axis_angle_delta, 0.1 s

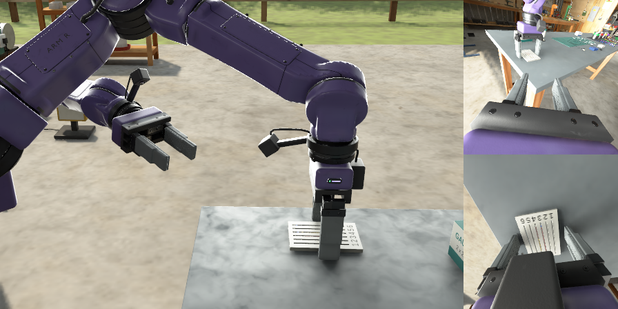R 426 -586 12, 0 0 -100, -72 -69 0, 94. L 347 -327 78, 7 -97 -24, -100 -7 0, 50. Camera -102 -956 411, 62 68 -40, 74 -68 -1

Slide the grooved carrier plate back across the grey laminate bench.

right position: -0.3 0.3 2.9
left position: 0.0 0.0 0.0; rotation: -0.87 0.49 -0.06 0.1
